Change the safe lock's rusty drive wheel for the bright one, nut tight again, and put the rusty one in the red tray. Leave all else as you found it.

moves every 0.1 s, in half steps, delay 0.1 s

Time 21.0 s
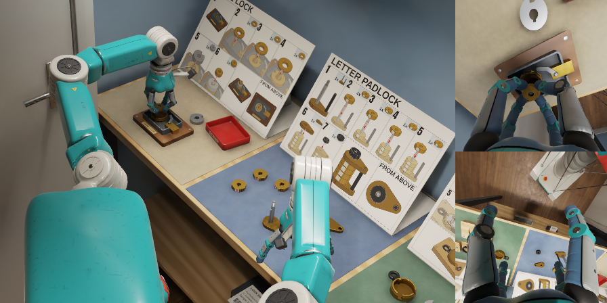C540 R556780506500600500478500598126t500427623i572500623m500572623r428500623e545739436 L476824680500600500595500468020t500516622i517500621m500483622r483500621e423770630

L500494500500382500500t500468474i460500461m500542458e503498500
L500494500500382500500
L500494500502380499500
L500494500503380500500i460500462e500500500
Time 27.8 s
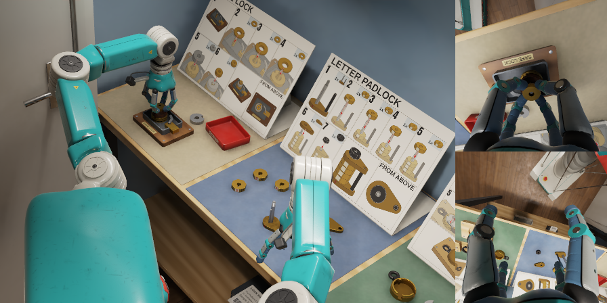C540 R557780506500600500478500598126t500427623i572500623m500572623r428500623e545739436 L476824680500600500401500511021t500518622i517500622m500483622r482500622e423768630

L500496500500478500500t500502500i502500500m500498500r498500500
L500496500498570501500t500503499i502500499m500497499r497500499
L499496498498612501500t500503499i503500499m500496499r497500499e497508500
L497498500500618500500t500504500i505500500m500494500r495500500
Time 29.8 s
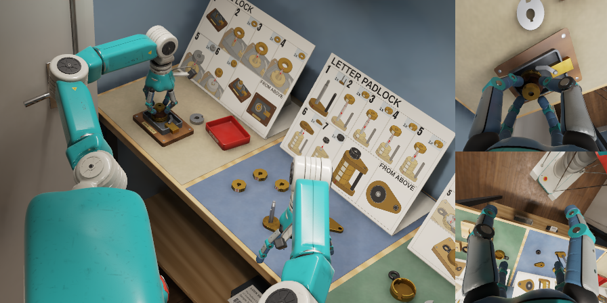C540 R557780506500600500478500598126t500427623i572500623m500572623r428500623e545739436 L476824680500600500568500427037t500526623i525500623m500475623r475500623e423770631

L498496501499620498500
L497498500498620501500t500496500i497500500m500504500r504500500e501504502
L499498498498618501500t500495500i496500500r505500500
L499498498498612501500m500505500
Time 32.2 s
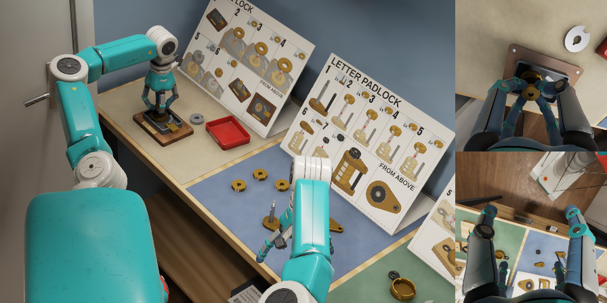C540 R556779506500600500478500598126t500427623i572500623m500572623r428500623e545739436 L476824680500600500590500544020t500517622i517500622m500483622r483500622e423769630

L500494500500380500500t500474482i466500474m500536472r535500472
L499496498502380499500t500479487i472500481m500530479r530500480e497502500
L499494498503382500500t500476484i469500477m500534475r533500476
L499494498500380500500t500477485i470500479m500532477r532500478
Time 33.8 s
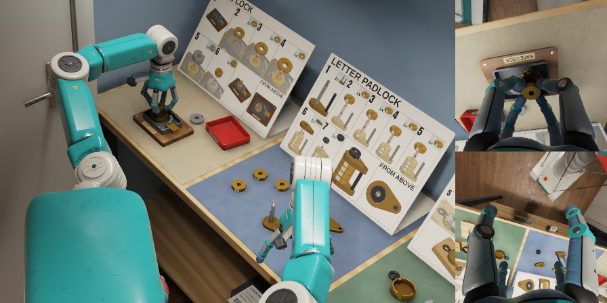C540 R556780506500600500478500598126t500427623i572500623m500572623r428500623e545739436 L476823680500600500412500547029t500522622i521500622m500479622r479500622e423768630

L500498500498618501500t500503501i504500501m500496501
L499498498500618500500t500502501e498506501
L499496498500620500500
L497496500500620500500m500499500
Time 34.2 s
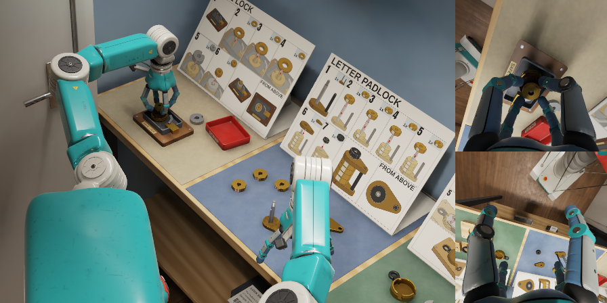C540 R557780506500600500478500598126t500427623i572500623m500572623r428500623e545739436 L476823680500600500482500598037t500525623i525500623m500475623r474500623e423769630

L498498501498618501500e501504502
L500498500498620501500
L500498500498622501500
L499498498500620500500e497504500
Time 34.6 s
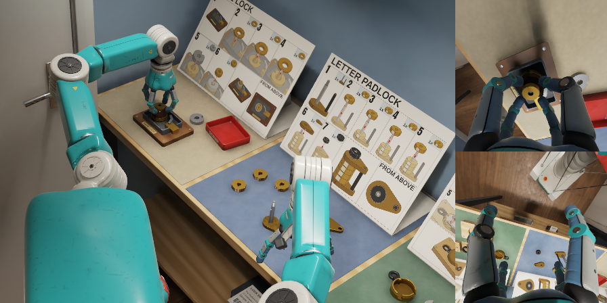C540 R556780506500600500478500598126t500427623i572500623m500572623r428500623e545739436 L476823680499600500566500575037t500526623i525500623m500475623r474500623e423769631

L499498498499618498500
L497498500497620500500
L498498501498620501500e500504500
L500496500500620500500
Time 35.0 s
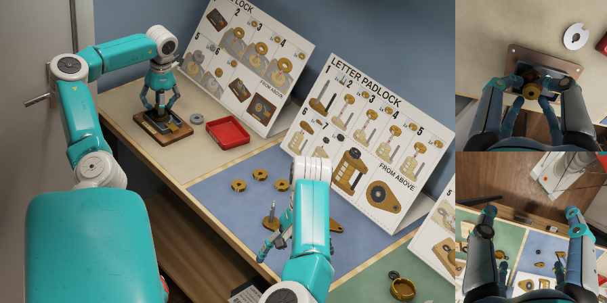C540 R557780506500600500478500598126t500427623i572500623m500572623r428500623e545739436 L476823680500600500600500496037t500526623i525500623m500475623r474500623e423769631

L499496498500618500500
L497498500498620501500e500504500
L500498500498620501500
L500498500497622500500
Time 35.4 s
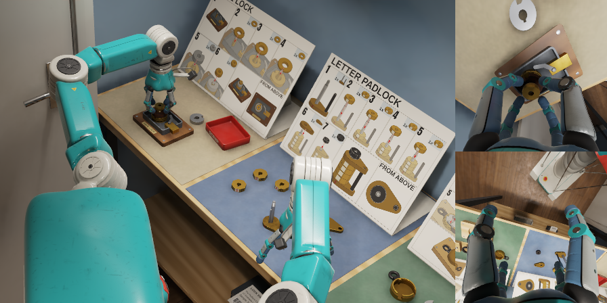C540 R557780506500600500478500598126t500427623i572500623m500572623r428500623e545739436 L476823680500600500560500420037t500526623i525500623m500475623r474500623e423770631

L499498498497620500500e501504502
L497496500500620500500t500495500i496500500m500504500r507500500
L497498500500620500500r510500500
L499498498500592500500t500495500i496500500m500504500r504500500
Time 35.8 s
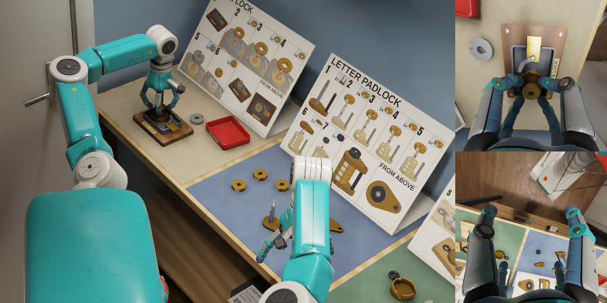C540 R556780506500600500478500598126t500427623i572500623m500572623r428500623e545739436 L476823680500600500475500403032t500522623i523500623m500477623r478500623e423770631

L500498500500546500500t500495500i495500500m500505500r504500500
Lt500496500r500500501
Lt500497500i495500500m500505500r500500501
Lt500492496i490500495m500510495r511500495
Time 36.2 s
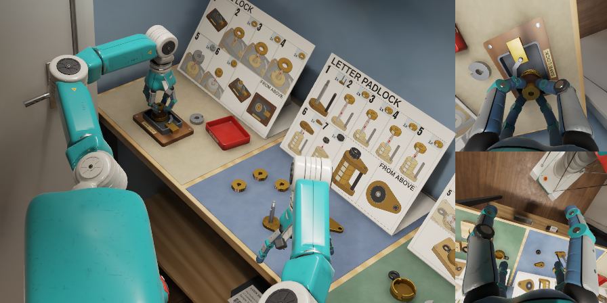C540 R557780506500600500478500598126t500427623i572500623m500572623r428500623e545739436 L476823680500600500456500410025t500519624i519500623m500481623r480500624e423770631

L500498500500472500500t500479487i472500482m500528482r530500481e501506502
L499496498500426500500t500476485i469500478m500531478r532500477
L499496498502392499500t500480488i474500483m500526483r527500483
L499494498502382499500i473500482m500527482r527500482e501498502
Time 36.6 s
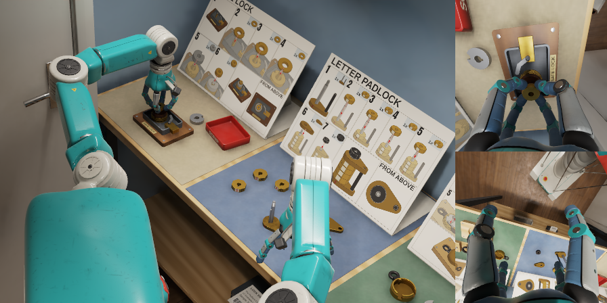C540 R557780506500600500478500598126t500427623i572500623m500572623r428500623e545739436 L476824680500600500502500400021t500517622i517500622m500483622r483500622e423770630

L500494500502382499500t500479487i472500481m500528481r528500481
L500494500502382499500t500477485i469500478m500531478r531500478e501502502
L500494500502380499500t500476484i469500477m500531477r532500477
L500494500502380499500i468500476m500532476r532500476
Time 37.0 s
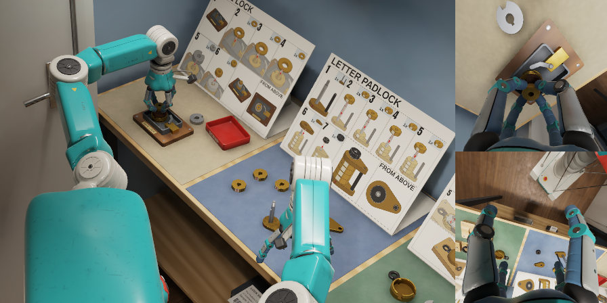C540 R556780506500600500478500598126t500427623i572500623m500572623r428500623e545739436 L476824680500600500579500438020t500517622i517500622m500483622r483500622e423770631

L500494500502380499500t500475483i466500474m500534474r534500474e500498500
L500494500502380499500t500473481i464500471m500536471r536500471
L500494500502380499500t500472479i463500469m500537469r537500469
L500494500501380502500e503500500
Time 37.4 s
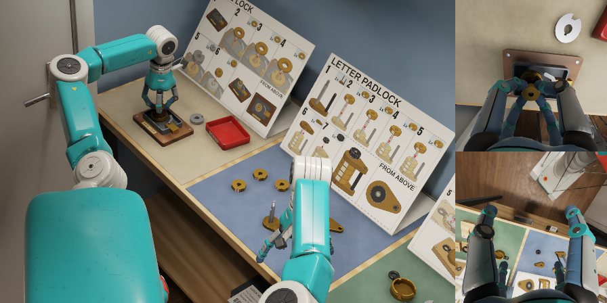C540 R556780506500600500478500598126t500427623i572500623m500572623r428500623e545739436 L476824680500600500597500523020t500516622i517500622m500483622r483500622e423769630

L500494500500380500500
L500494500502380499500i463500468m500538468r538500468
L499494498503380500500t500472478i462500467m500539466r538500467
L499494498503380500500e500498500
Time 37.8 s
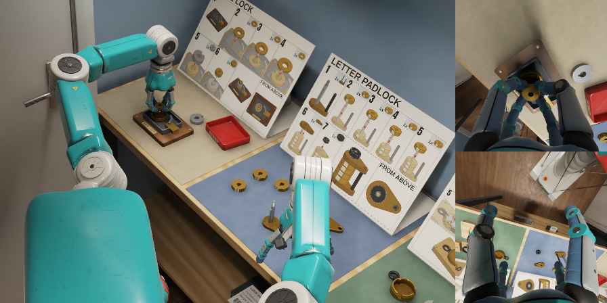C540 R556780506500600500478500598126t500427623i572500623m500572623r428500623e545739436 L476824680500600500542500591020t500516622i517500622m500483622r483500622e423768630

L500494500502382499500
L499494498502380499500t500471478i461500465m500539465r539500466e501500502
L499494498500378500500t500470477i461500464m500540464r539500465
L500492500500380500500
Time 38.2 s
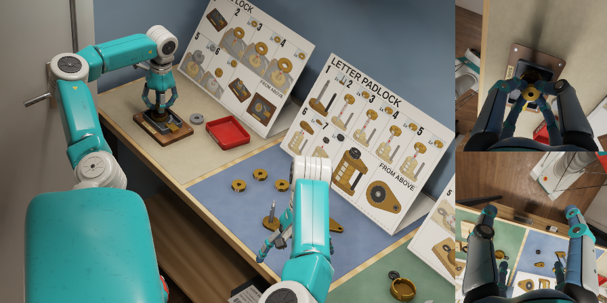C540 R556780506500600500478500598126t500427623i572500623m500572623r428500623e545739436 L476824680500600500456500590020t500516622i517500622m500483622r483500622e423768630

L500492500502380499500e500502500
L499494498502382499500e497506500
L497496500500380500500
L499494498500380500500
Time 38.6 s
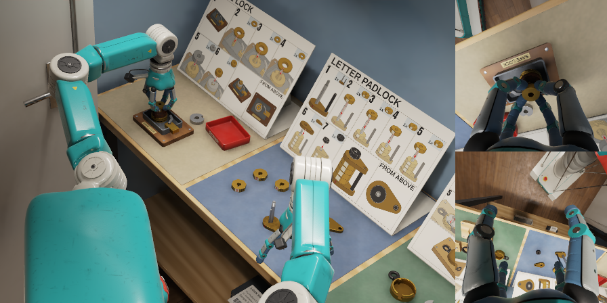C540 R556780506500600500478500598126t500427623i572500623m500572623r428500623e545740436 L476823680500600500402500522020t500516622i517500621m500483622r483500622e423768630

L499494498500406500500
L497496500500454500500
hold
hold
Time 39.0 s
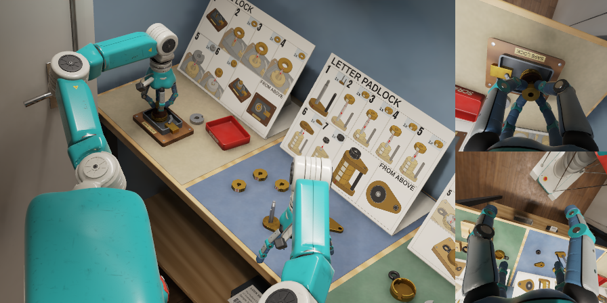C540 R557780506500600500478500598126t500427623i572500623m500572623r428500623e545739436 L476822680500600500402500480020t500516622i517500621m500483622r483500622e423767630

L499496498500500500500
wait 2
L498488501
L495480504
L484470521500502500500
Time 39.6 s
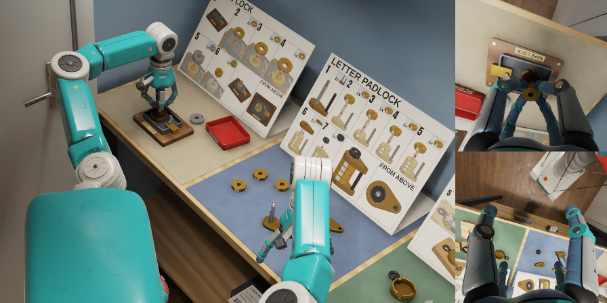C540 R557780506500600500478500598126t500427623i572500623m500572623r428500623e545739436 L476820680500600500402500480020t500516622i517500621m500483622r483500622e423767630

L469468547
L453480574500506500500
L442500586500508500500m500540463
L450534574500508500500
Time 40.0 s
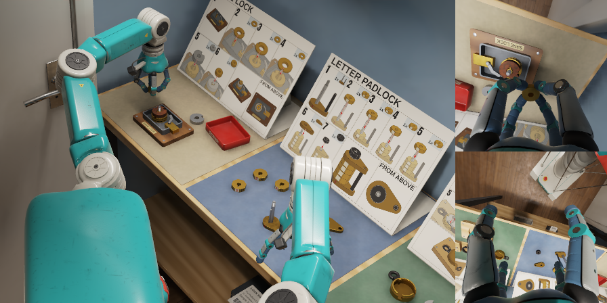C540 R557780506500600500478500598126t500427623i572500623m500572623r428500623e545739436 L467817695500600499401500483020t500516622i517500621m500483622r483500622e430765632

L466566556500508500500
L480574533501506502500
L492564512503504500500
L496546501
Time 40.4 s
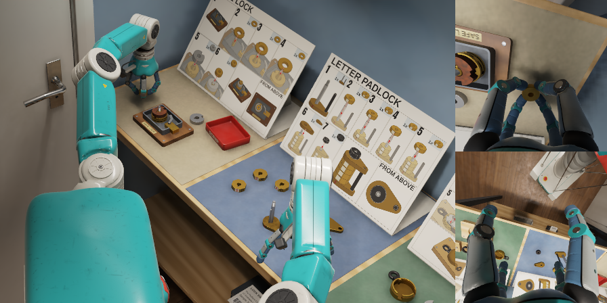C540 R557780506500600500478500598126t500427623i572500623m500572623r428500623e545740436 L462832703500600500401500488020t500516622i517500621m500483622r483500622e440766635

L499526498
L500514500
L500506500t500475482i466500473m500535472r534500474
Lt500490495i485500492m500516492r515500493
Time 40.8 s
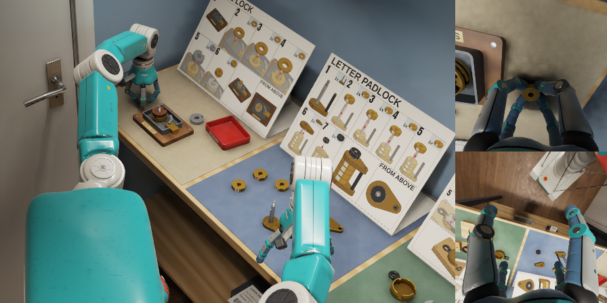C540 R557780506500600500478500598126t500427623i572500623m500572623r428500623e545739436 L462836703500600500401500488020t500516622i517500621m500483622r483500622e441767635

L499496498t500501500i500500501m500500501r500500501
Lt500502500i502500500m500498500r498500500
Lt500503500i502500500m500498500r498500500
Lt500503500i503500499m500497499r497500499
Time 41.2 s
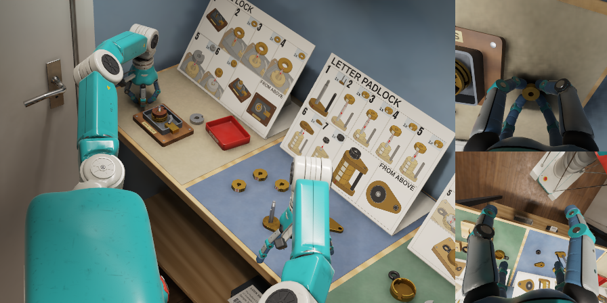C540 R557780506500600500478500598126t500427623i572500623m500572623r428500623e545739436 L462836703500600500401500488026t500519622i519500622m500480623r480500623e440767635

Lt500509500i508500500m500492500r491500500
Li508500500
Lt500506501i507500501m500494501
Lt500504501i505500501m500496501r496500501
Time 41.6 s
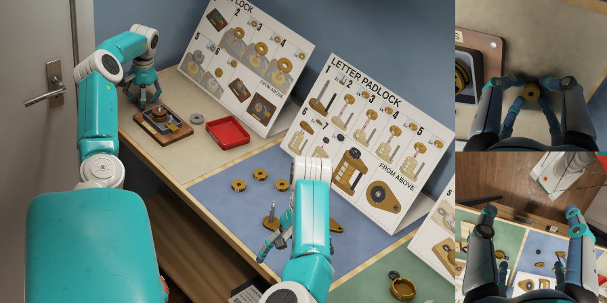C540 R557780506500600500478500598126t500427623i572500623m500572623r428500623e545739436 L462836703500600500401500488041t500527622i527500622m500473623r473500623e440767635

L497486500t500507501i508500501m500492501r493500501
L497474500m500493500r493500500
L499456498500502500500t500505500r495500500
L502440496500506500500
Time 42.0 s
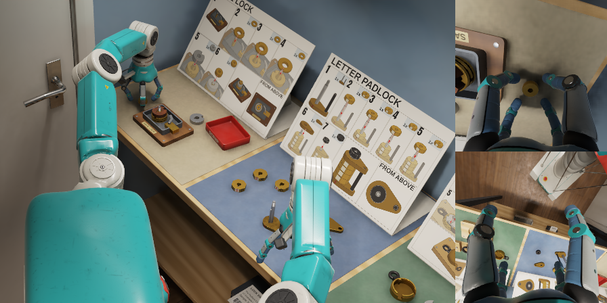C540 R557780506500600500478500598126t500427623i572500623m500572623r428500623e545740436 L462831703500600500401500488054t500534623i533500623m500466623r466500623e439766634

L512428480500512500500
L523426459500518500500
L536446440500524500500
L545474427500526500500
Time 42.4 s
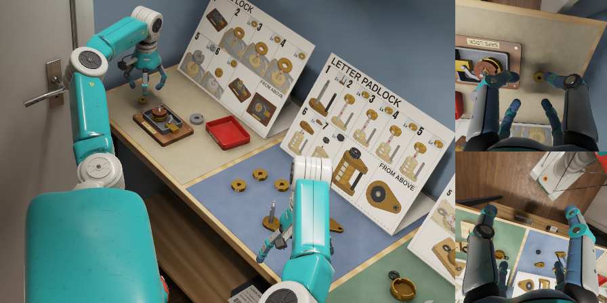C540 R556780506500600500478500598126t500427623i572500623m500572623r428500623e545739436 L467817694500600500400500502056t500535623i534500623m500465623r466500623e430765632

L547492428500522500500
L537502439500516500500
L525508458497512500500
L515510474497506500500
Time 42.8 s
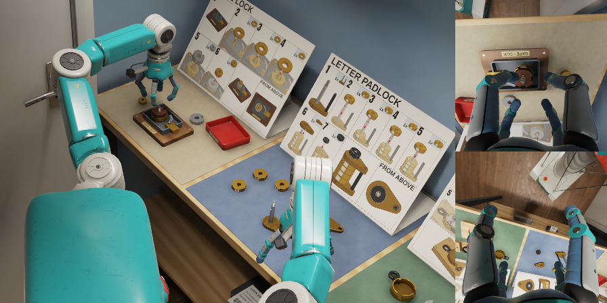C540 R557780506500600500478500598126t500427623i572500623m500572623r428500623e545740436 L475818681500600500401500515056t500535623i534500623m500465623r466500623e424765630

L507508486
L502504496500502500500
hold
hold
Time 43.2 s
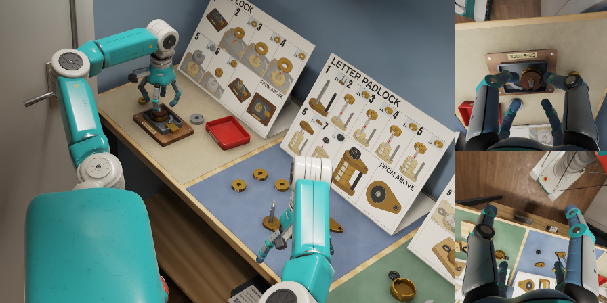C540 R557780506500600500478500598126t500427623i572500623m500572623r428500623e545739436 L476819680499600500401500517056t500535623i534500623m500465623r466500623e424765630

hold
L497512500
L497526500
L497530500
L500526500
